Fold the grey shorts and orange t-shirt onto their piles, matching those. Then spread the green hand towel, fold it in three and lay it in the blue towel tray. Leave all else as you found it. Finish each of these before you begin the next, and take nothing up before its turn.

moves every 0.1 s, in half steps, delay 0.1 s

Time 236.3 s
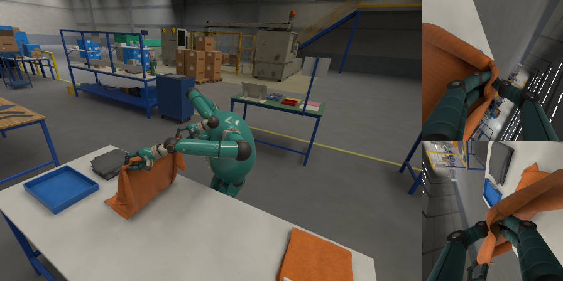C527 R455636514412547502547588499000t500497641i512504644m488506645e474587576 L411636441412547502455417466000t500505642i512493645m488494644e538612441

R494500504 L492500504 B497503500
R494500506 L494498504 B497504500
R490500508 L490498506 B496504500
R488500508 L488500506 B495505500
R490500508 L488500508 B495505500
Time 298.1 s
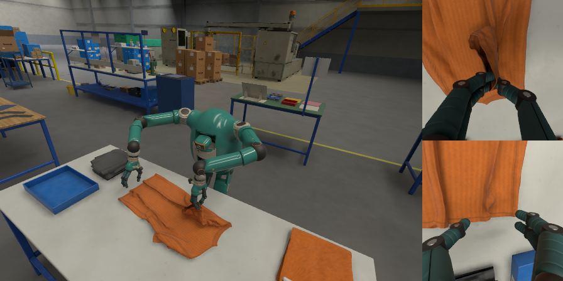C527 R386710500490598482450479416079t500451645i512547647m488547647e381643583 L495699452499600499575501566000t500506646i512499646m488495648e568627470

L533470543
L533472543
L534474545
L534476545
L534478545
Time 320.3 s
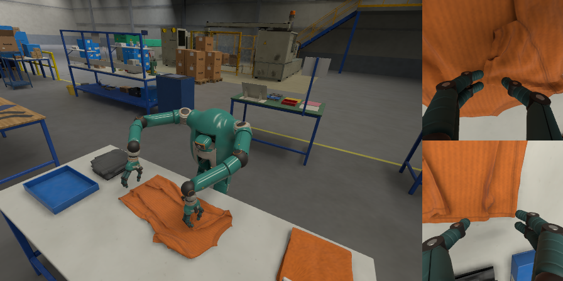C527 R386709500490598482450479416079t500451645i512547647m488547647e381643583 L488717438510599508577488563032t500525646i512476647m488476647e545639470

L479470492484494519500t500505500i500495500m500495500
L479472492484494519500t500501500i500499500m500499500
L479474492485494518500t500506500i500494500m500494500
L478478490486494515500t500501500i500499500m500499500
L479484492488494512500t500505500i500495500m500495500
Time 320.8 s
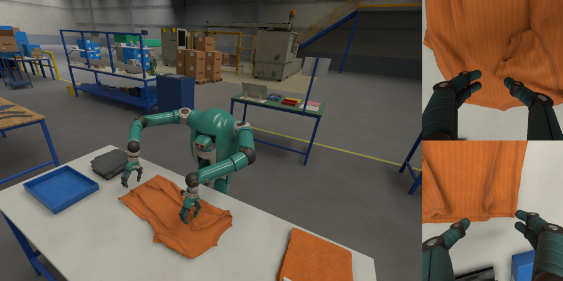C527 R387709500490598482450479416079t500451645i512547647m488547647e381643583 L482709436493600493573510568042t500530646i512471647m488471647e553635469

L482488494492496510500
hold
L497498499t500502500
hold
hold
B502500498
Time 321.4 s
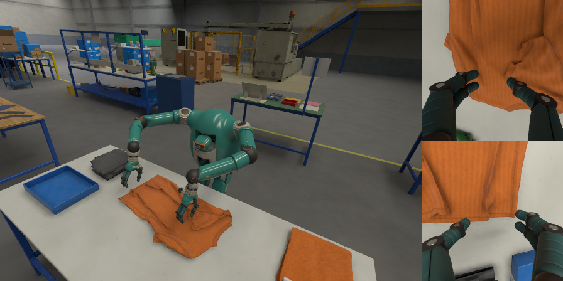C527 R386709500490598482450479416079t500451645i512547647m488547647e381643583 L479707434488599488571517569049t500534646i512468647m488468647e554634469

B512497489
B525492476
L492504495500500500500 B535488466
B535488466
B524492477
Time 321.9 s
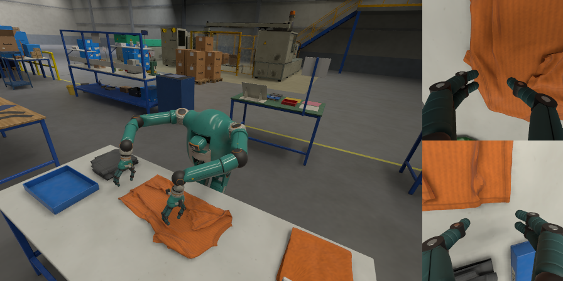C527 R368710502489598483443479421079t500451645i512547647m488547647e371643586 L454708429487599489576517562050t500534646i512468647m488468647e533634457

hold
L512492506
hold
hold
hold
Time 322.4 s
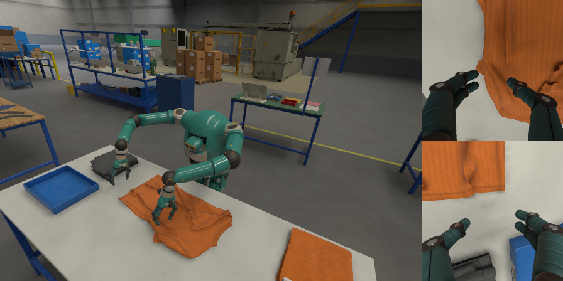C527 R366709503488598483442479421079t500451645i512547647m488547647e369643587 L451707429486598489577518561050t500534646i512468647m488468647e529634456

hold
hold
hold
hold
hold
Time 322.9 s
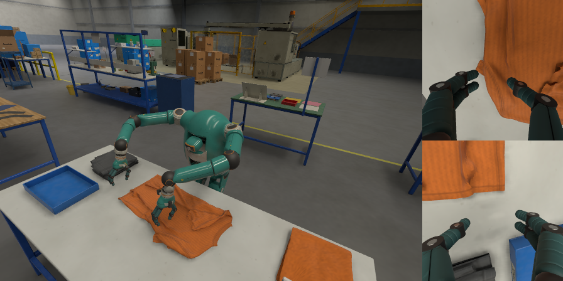C527 R366709503488598483442479421079t500451645i512547647m488547647e369643587 L451707429486598489577517561050t500534646i512468647m488468647e529634455

R504500495t500501500i500499500m500499500 L498500497500498500500t500499500
R509500488502498499500t500505500i500496500m500496500 L495500496502494499500i500501500m500501500
R512504483503498498500t500506500i500497500m500497500 L492504496502492499500t500495499i500504499m500504499
R514506479503498498500t500514500i500491500m500491500 L490508493503490498500t500497500i500503500m500503500
R518508477505496496500t500504500i500495500m500495500 L490510490503488498500t500493499i500506499m500506499
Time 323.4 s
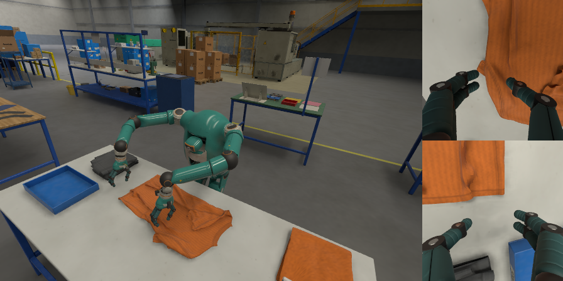C527 R368710500490598484443481420069t500458645i512544647m488544647e370644583 L449708427488599490574516565044t500531645i512470647m488470646e526635456

R519510476506496498500t500504500i500492500m500492500 L491510492503486498500t500498500i500502500m500502500
R518512477506496498500t500503500 L491514492502484496500t500494499i500505499m500505499
R518514477505496496500t500505500i500491500m500491500 L490516493502484496500t500499500i500502500m500502500
R514516479505496496500t500505500i500495500m500495500 L491516492503486498500t500495499i500504499m500504499
R511516482505496496500t500508500i500492500m500492500 L492516493503486498500t500499501i500502501m500502501
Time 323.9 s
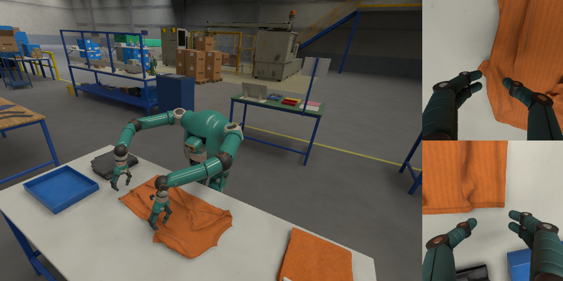C527 R373714493493599489445487417051t500465645i512533647m488533647e374647574 L447711425492599491565512575034t500526645i512475646m488475646e519638458

R511516484505496496500t500505500 L494518495503486498500t500494499i500504499m500504499
R510518487506496498500t500505500i500495500m500495500 L494520495502486496500t500501501i500501501m500501501
R509520488504496499500t500505500i500495500m500494500 L495522496503488498500
R506520491502498499500t500505500i500495500 L496522495503490498500i500499501m500499501
R505524494502498499500t500508498i500493498m500493498 L496524495503490498500
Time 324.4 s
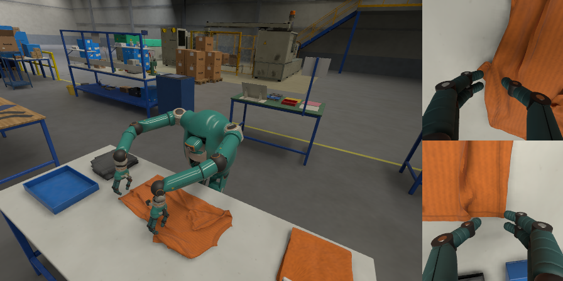C527 R375719490496600493448492415036t500473645i512526647m488526647e377650568 L445717424496600494555508583032t500525645i512476647m488476647e513643460

R505526494503498498500t500502500i500498500m500498500 L498526497502490499500
R504528495 L499528498502492499500
R502526496502500499500 L499526498502492499500
R503520498502498499500m500501500 L499522498502494499500
R502514499 L499514498
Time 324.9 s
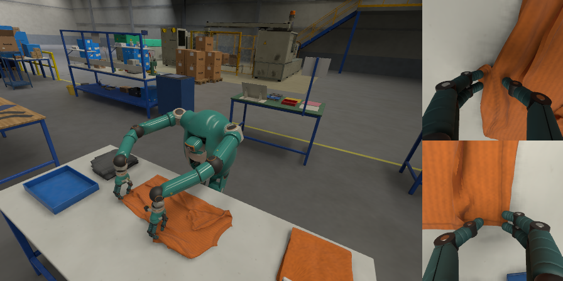C527 R376725489497600495449495414031t500475645i512524647m488524647e380654565 L445724423497600495549505587032t500525645i512476647m488476647e509647462

L500508500500498500500
R500502500
hold
hold
R500502500 L500502500
R500504500 L500504500
